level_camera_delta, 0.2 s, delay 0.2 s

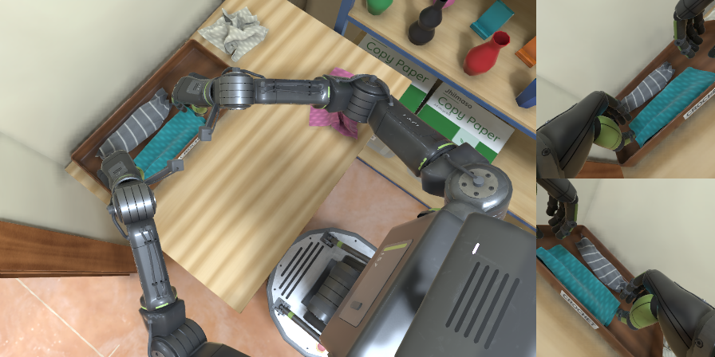R -183 834 392, -14 99 7, -90 -15 42, 17, tips 15 30 124, 21 63 125, 4 63 125, -13 64 121, -27 66 110. L -309 836 232, -9 99 10, 62 13 -77, 17, tips 15 -31 124, 21 -63 125, 4 -63 126, -13 -63 122, -28 -65 109. Base. Camera 933, 1 97 25, 100 -1 0

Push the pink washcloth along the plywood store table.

R507482496499500499501t500500500i500501500m500500500r500500500l500500500 L506481495500500500500t500500500i500500500m500500500r500500500l500500500
